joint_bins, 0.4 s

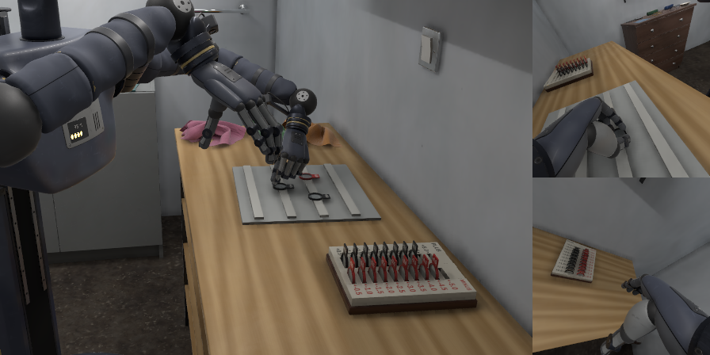R joints 107 40 -76 116 -104 97 -107, 495 -119 314, 0 0 -100, 100 0 0, 96, tips 15 -12 123, 21 106 124, 4 106 125, -13 107 122, -28 104 102. L joints 55 82 -72 89 131 -72 -63, 396 393 37, -32 -19 -93, -45 89 -2, 1, tips 15 -35 123, 16 -59 125, 6 -43 72, -10 -40 64, -22 -39 59. Torso joints 638. Base. Camera 803 -914 627, -29 87 -39, 95 32 3

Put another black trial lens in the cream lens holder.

128 128 128 129 128 128 129 255 128 128 128 128 128 128 128 128 128 128 128 128 128 128 128 148 112 121 95 128 114 129 42 127 135 129 127 121 129 128 128 130 128 128 130 128 128 128 129 128 128 128
